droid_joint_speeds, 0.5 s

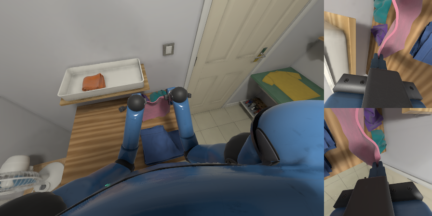R joints -7 7 133 -4 -103 -85, 528 -175 1069, 62 1 -79, 79 0 62, 5. L joints -32 15 123 -20 -103 -68, 530 18 1071, 61 0 -79, -79 -1 -61, 3. Torso joints 716. Base. Camera 99 -19 1629, 53 -14 -84, -26 -97 0

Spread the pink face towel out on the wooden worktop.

[0.02, 0.00, 0.00, 0.02, 0.01, -0.01, 0.97, -0.01, 0.01, -0.02, -0.01, 0.00, 0.01, 1.00, 0.000, -0.030, 0.230, -0.003]
